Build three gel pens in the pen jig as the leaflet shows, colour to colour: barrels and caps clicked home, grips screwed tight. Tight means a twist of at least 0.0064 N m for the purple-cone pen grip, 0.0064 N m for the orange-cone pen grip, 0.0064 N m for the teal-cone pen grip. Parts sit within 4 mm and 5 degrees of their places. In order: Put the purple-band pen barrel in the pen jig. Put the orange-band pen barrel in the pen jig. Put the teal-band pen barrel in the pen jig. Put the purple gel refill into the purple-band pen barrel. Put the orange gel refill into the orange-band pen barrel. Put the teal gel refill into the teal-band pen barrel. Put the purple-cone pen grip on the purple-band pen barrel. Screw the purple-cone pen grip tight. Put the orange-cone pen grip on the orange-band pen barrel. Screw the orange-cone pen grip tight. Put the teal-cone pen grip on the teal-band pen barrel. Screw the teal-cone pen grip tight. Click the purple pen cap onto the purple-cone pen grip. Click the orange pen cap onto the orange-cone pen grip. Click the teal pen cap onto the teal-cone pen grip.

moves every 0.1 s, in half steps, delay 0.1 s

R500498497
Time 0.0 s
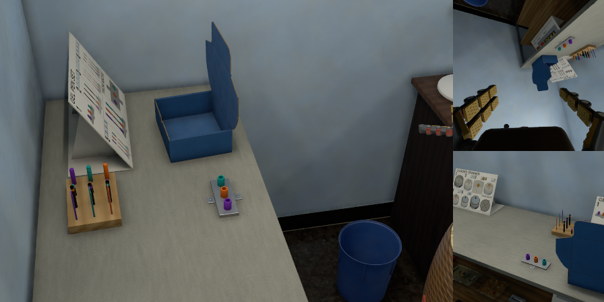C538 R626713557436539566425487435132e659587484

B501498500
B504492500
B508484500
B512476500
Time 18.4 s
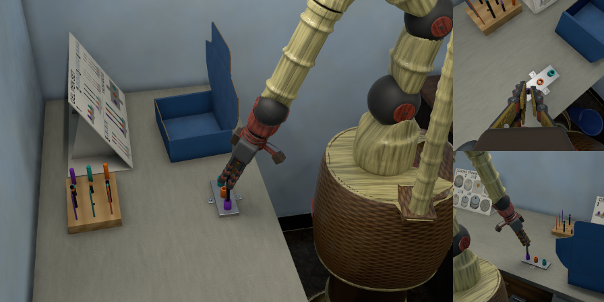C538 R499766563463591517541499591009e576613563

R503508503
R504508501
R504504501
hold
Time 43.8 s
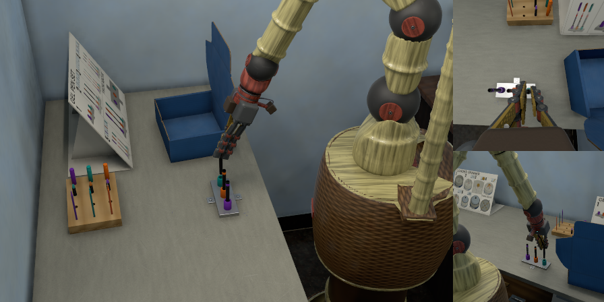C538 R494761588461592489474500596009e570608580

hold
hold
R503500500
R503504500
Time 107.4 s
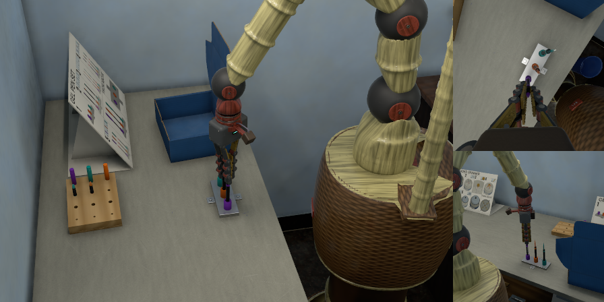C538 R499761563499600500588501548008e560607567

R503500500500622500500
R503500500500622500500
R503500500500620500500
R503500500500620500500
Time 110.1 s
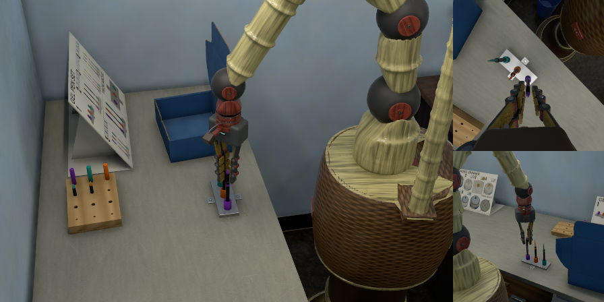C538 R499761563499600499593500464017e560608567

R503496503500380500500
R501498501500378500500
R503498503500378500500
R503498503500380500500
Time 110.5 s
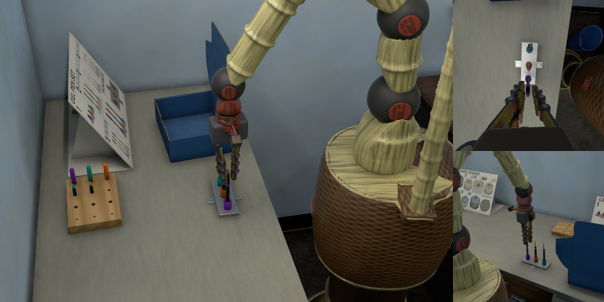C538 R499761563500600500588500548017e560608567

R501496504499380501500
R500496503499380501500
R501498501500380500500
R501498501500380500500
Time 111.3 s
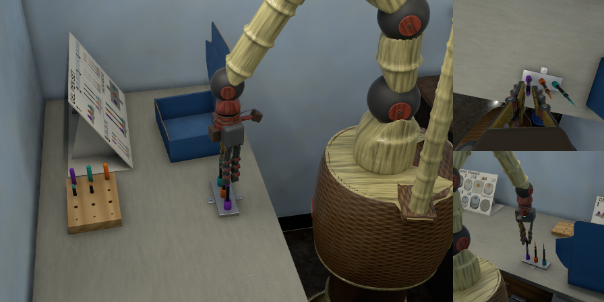C538 R498761563500600500438500579017e560608567

R501496501500380500500
R500498500500380500500
R501498501499380501500
R503498500499392501500
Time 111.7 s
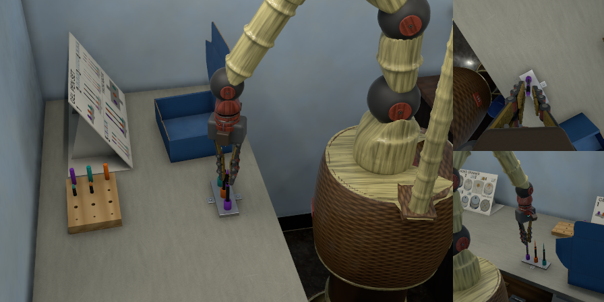C538 R498762563500600499400500504017e560608567

R503496503501414501500
R501496501501446501491
R501496501500476500500
hold
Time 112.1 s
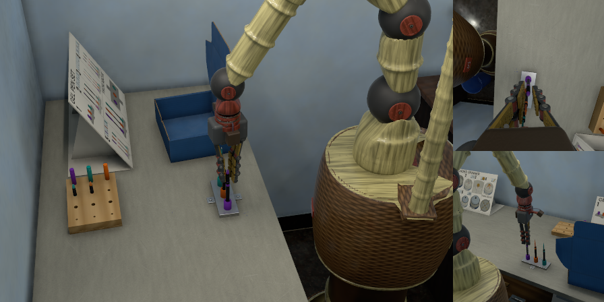C538 R498761563500600500408500462017e561608567

hold
R504498501
hold
R504498501500512500500
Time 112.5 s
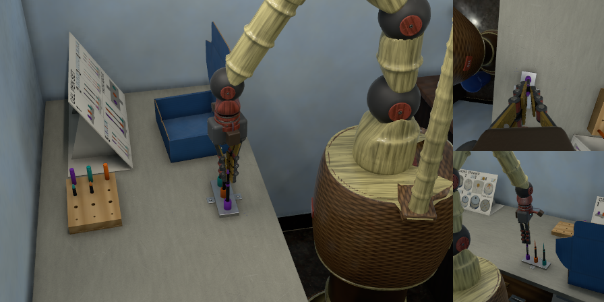C538 R498761563500600500408500462007e561608567

R501498501500536500500
R501500501500566500500
R503500503500596500500
R503502503500614500500
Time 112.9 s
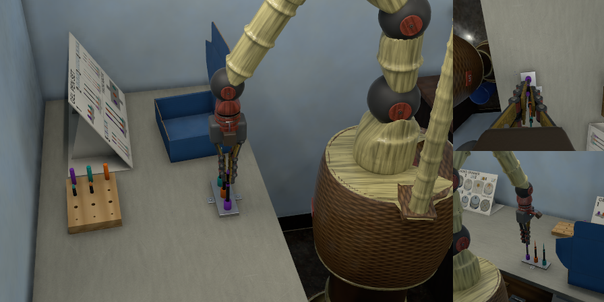C538 R498761563500600500400500504007e561608567

R503502503500620500500
R503502503500620500500e487502501
R504502501500620500500
R504502501499622499500
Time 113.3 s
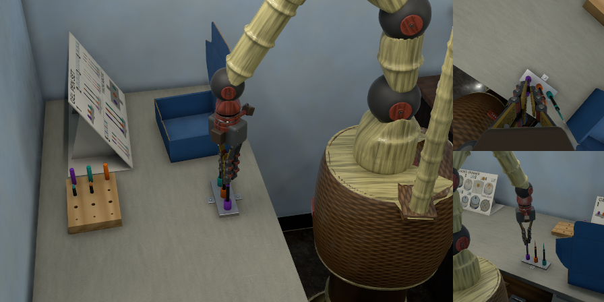C538 R498762563499600500438500578007e560608567

R504500501499622499500
R504500501500622500500
R504500501500620500500
R504500501500620500500
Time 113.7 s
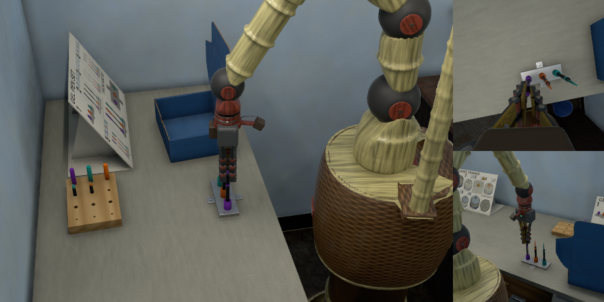C538 R498762563500600500520500598007e560608567

R504500501500622500500
R504500501500622500500
R504500501500620500500
R504500501500620500500
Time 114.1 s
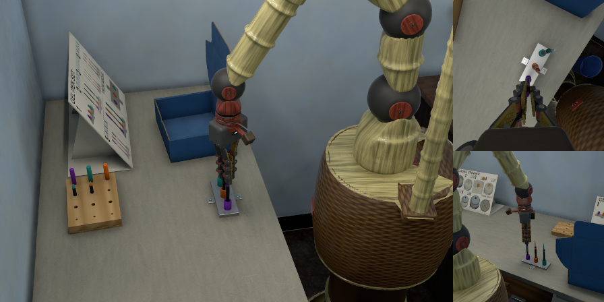C538 R499762563500600500588500548007e560608567

R503500500500622500500
R501500501500622500500
R501500501500620500500
R501500501500620500500
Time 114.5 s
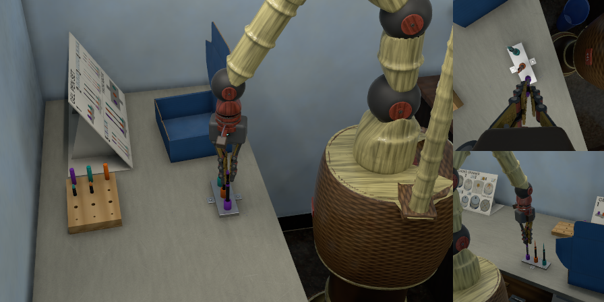C538 R499762563500600500593500464007e560608567

R503500500500622500500
R503500500500608500500
R501500501500584500500
R503500503500554500500
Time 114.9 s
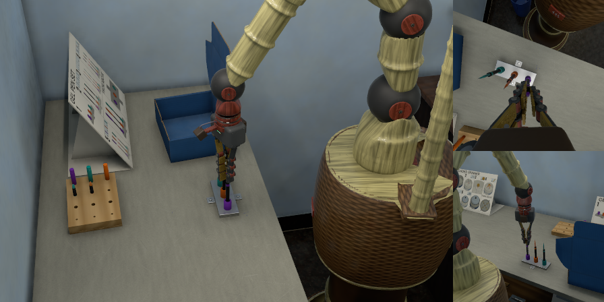C538 R498762563500600500543500410007e560608567

R503500503500526500500
hold
hold
R504500501500498500510
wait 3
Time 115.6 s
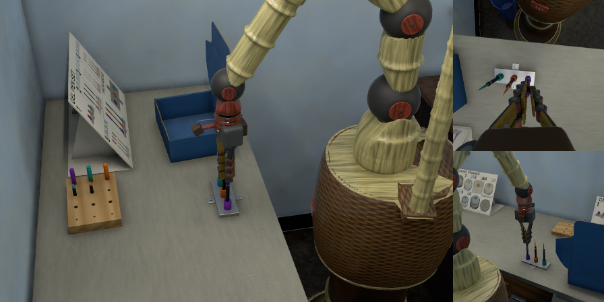C538 R498762563500600500533500405007e560608567

hold
hold
R501498501
R501496501499500501500
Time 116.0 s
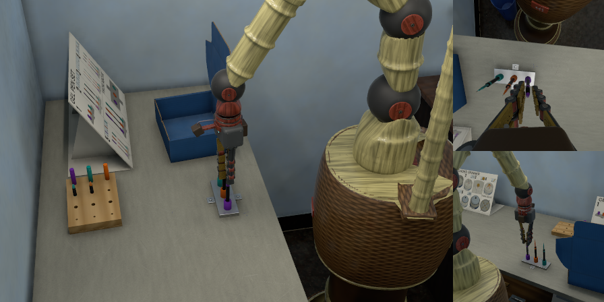C538 R499762563500600500533500406017e560609567

R501496501499496501500
R503496503500476500500
R503494503500450500500
R501494501500418500500
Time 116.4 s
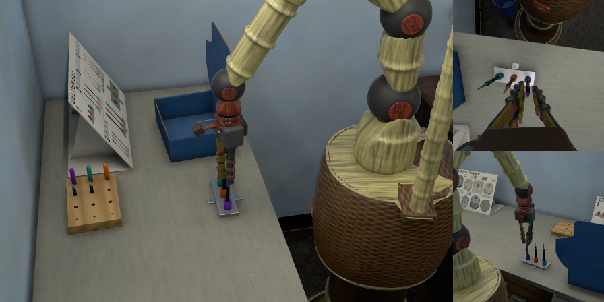C538 R499762563500600500543500410017e560608567

R501496501500394500500
R503498503500382500500
R503498503499380501500
R503496503499380501500
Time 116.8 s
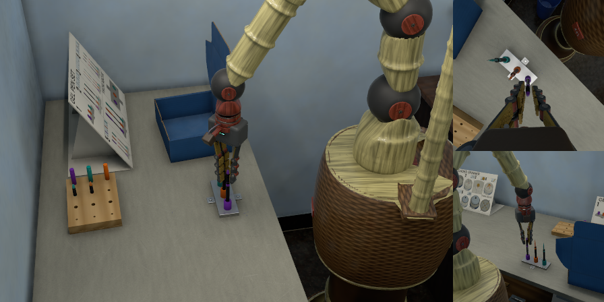C538 R499762563500600500593500464017e561608567

R503496503500380500500
R503498503500380500500
R501498501500380500500
R500498503499378501500
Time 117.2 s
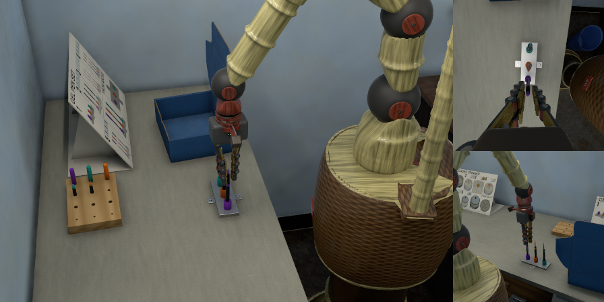C538 R499762563500600500588500548017e561609567

R500496503499378501500
R503496503500380500500
R501496501501380501500
R501496501500380500500
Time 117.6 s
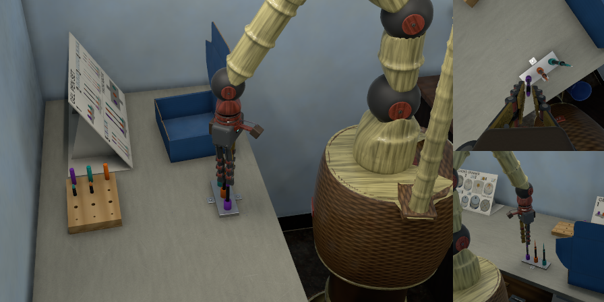C538 R499762563500600500520500598017e561609567

R501496501500380500500
R500498503500380500500
R501498501499378501500
R501498501499378501500
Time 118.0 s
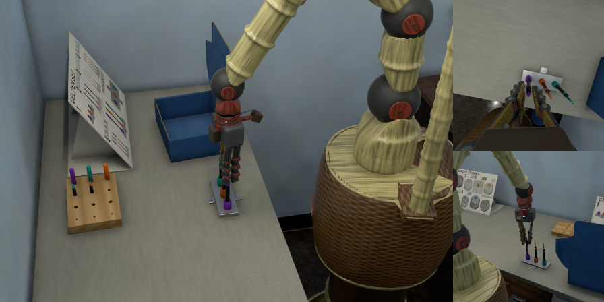C538 R498762563500600500438500579017e561609567

R501496501500380500500
R501496501501380501500
R503496500499384501500
R503498500499404501500
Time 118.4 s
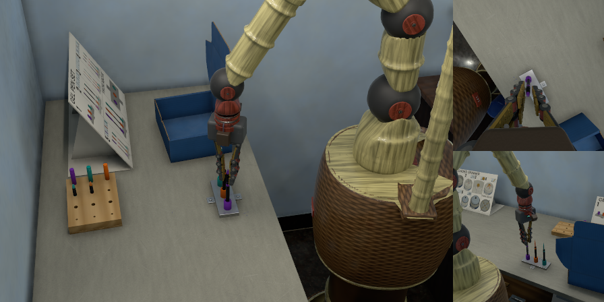C538 R498762563500600500400500504017e561609567

R501498501500430500491
R501498501500460500500
hold
hold
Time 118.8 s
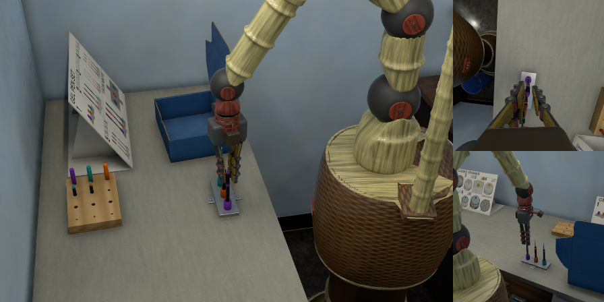C538 R498762563500600499408500461016e561609567

hold
hold
R503496503500504500500
R503496503500524500500
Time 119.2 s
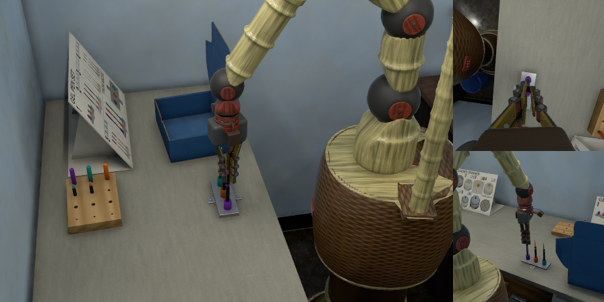C538 R498762563500600499408500461007e561609567

R503498503500550500500
R503498503500582500500
R503500503500606500500
R503500503500618500500
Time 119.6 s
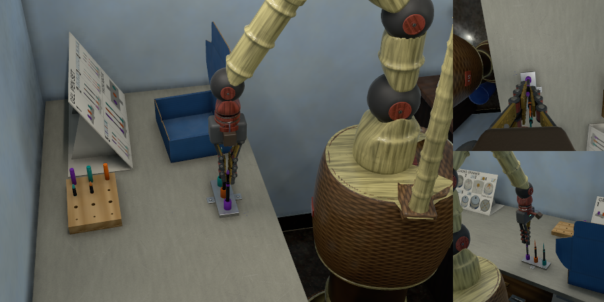C538 R498762563500600499400500504007e561609567

R504500501501620499500
R504500501501620499500
R504500501500622500500
R504500501500622500500
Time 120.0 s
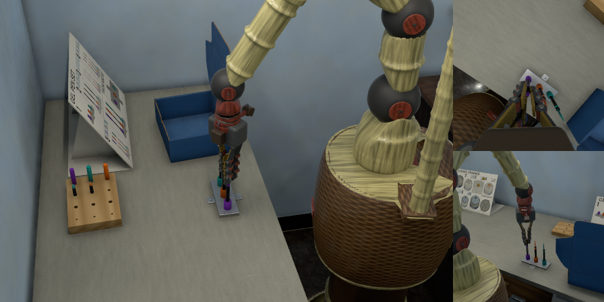C538 R498762563500600500438500579007e561609567

R504500501499620499500
R503500500499620499500
R503500500500620500500
R504500501500620500500
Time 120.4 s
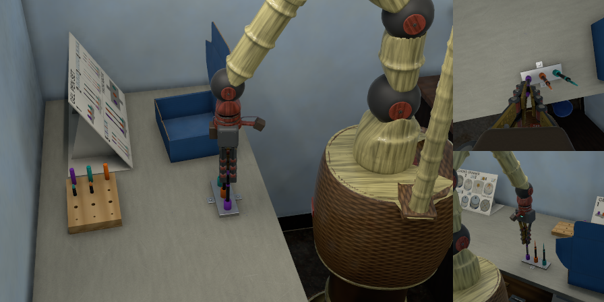C538 R498762563500600500520500598007e561609567

R504500501500622500500
R504500501500622500500
R503500500500620500500
R503500500500620500500
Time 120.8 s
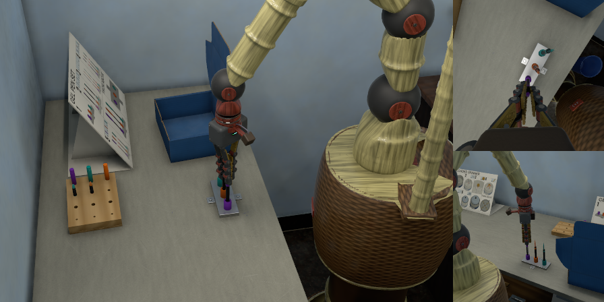C538 R499762563500600500588500548007e561609567

R503500500500622500500
R503500500500622500500
R503500500500620500500
R501500501500620500500
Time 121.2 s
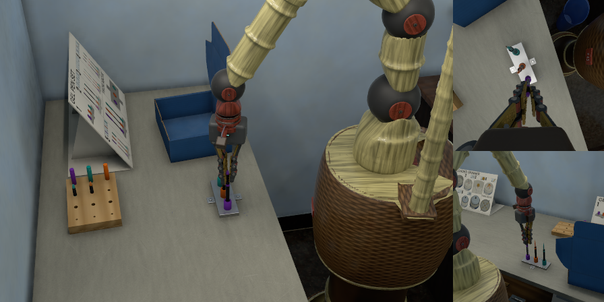C538 R499762563500600500593500463008e561609567

R501498501500616500500
R503498500500598500500
R503498500500572500500
R504498501499538501500
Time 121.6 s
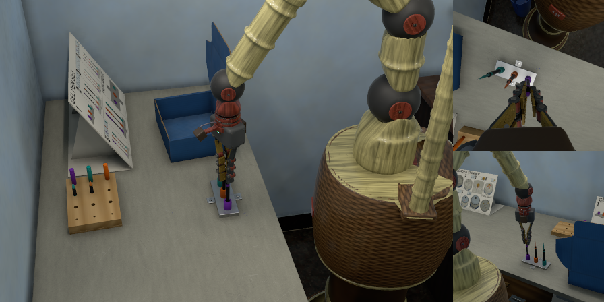C538 R498762563500600500543500410008e561609567

R503498503499514501500
R503498503500502500500
R501498501
hold
